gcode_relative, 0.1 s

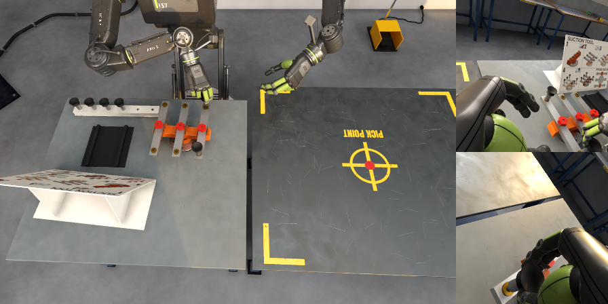R 367 113 153, 6 -2 -100, 88 48 5, 21, tips 14 27 124, 24 64 125, 6 64 125, -10 43 56, -22 42 51. L 406 336 293, -13 -81 -57, -99 16 0, 44, tips 15 -17 124, 24 -76 125, 7 -76 125, -10 -40 66, -21 -39 60. Base. Camera 1013 252 965, -45 -4 -89, -4 100 -3

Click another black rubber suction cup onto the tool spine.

T1 G91 G1 X1.3 Y-0.4 Z-2.5 A0.0 B0.0 C0.0 S5.9
T2 G91 G1 X0.0 Y0.0 Z0.0 A0.0 B0.0 C0.0 S44.1
